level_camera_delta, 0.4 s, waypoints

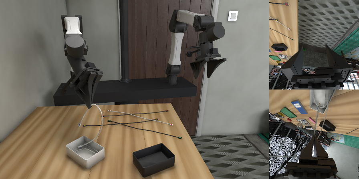R -157 266 574, 49 61 -63, 57 32 76, 1. L 323 247 860, 8 93 -36, 92 7 39, 75. Camera 1249, 0 34 94, 100 0 0

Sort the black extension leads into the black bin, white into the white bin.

R505559430503536459499 L500500500500500500500
